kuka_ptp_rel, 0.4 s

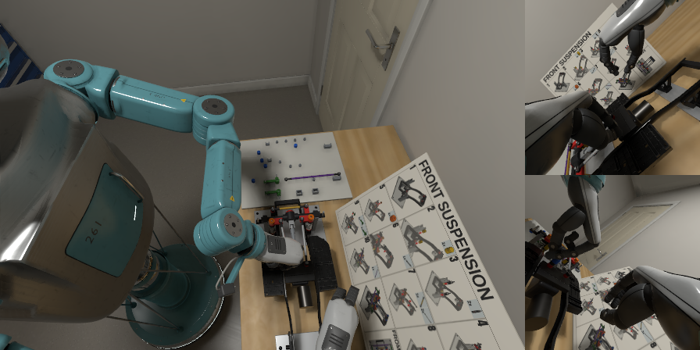R joints 49 19 -13 70 82 -68 -67, 631 -145 145, 35 45 -82, 29 79 55, 12, tips 15 33 124, 21 60 125, 4 60 125. L joints 81 0 -84 86 34 -94 88, 518 -65 116, 4 0 -100, -99 -11 -4, 0, tips 8 -46 121, 19 -41 120, 6 -45 63. Torso joints 323. Base. Camera 507 -228 732, -7 55 -83, 100 4 -6

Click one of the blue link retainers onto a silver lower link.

R: PTP_REL {A1 0.05, A2 -0.03, A3 -0.03, A4 -0.10, A5 -0.01, A6 0.01, A7 -0.04}
R: GRIP(11.9)
L: PTP_REL {A1 0.00, A2 0.02, A3 0.00, A4 -0.04, A5 0.02, A6 0.06, A7 -0.03}
L: GRIP(6.0)
L: SET_thumb({thumb_x -2.1, thumb_y 30.2, thumb_z 10.1})
L: SET_index({index_x -4.7, index_y -29.9, index_z 10.3})
L: SET_middle({middle_x 0.0, middle_y 0.3, middle_z 9.4})
